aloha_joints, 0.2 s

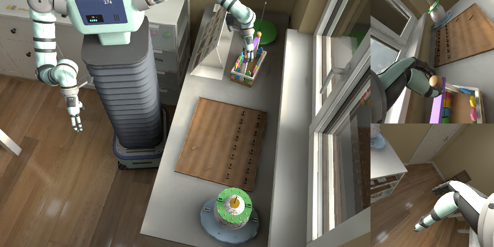R joints 33 14 -25 115 57 -133 86, 455 -100 365, 0 0 -100, 100 0 0, 81, tips 13 -10 103, 18 89 104, 3 90 105. L joints -57 40 39 88 114 -51 -41, 25 651 209, 0 0 -100, -97 -24 0, 37, tips 13 -15 105, 18 -64 105, 4 -64 105. Torso joints 439. Base. Camera 1137 318 1405, -52 0 -85, 5 100 -3
[-0.996, 0.706, 0.685, 1.529, 1.982, -0.893, -0.723, 0.46, 0.013, -0.015, 0.105, 0.018, -0.064, 0.105, 0.004, -0.064, 0.105, 0.571, 0.250, -0.440, 2.003, 0.988, -2.319, 1.510, 1.00, 0.013, -0.010, 0.103, 0.018, 0.089, 0.104, 0.003, 0.090, 0.105, 0.439, 0.000, 0.000, 0.000]

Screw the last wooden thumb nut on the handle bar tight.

[-0.989, 0.705, 0.690, 1.514, 2.002, -0.915, -0.749, 0.32, 0.013, -0.021, 0.105, 0.018, -0.059, 0.105, 0.004, -0.059, 0.105, 0.571, 0.250, -0.441, 2.003, 0.987, -2.319, 1.510, 1.00, 0.013, -0.010, 0.103, 0.018, 0.089, 0.104, 0.003, 0.090, 0.105, 0.439, 0.000, 0.000, 0.000]
